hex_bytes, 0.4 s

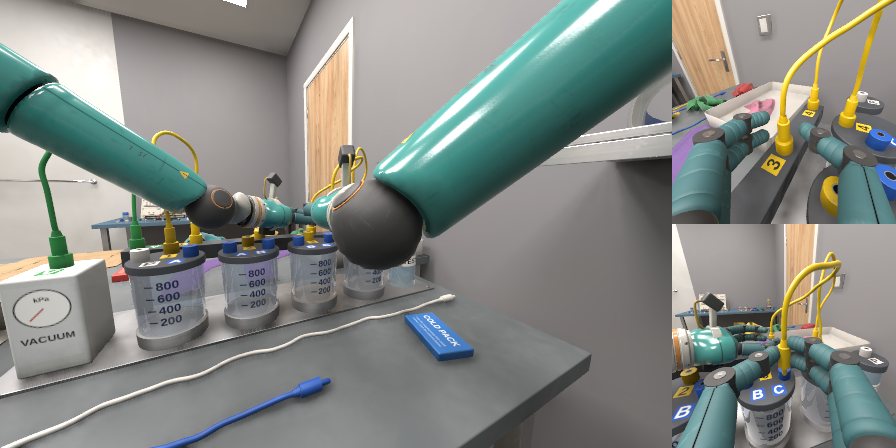R -5 27 415, -16 0 99, 99 -5 16, 7, tips 0 -12 144, 12 11 146, -12 13 146. L -69 66 557, 56 17 81, 81 8 -58, 31, tips 0 25 146, 12 -24 146, -12 -24 146. Base. Camera 241, 0 14 99, 100 0 0

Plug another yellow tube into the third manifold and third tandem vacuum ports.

80E76693CA9B77984FFFF8008008008008008008008008009FB6A35AE993929724BFD800800800800800800800800800800800800
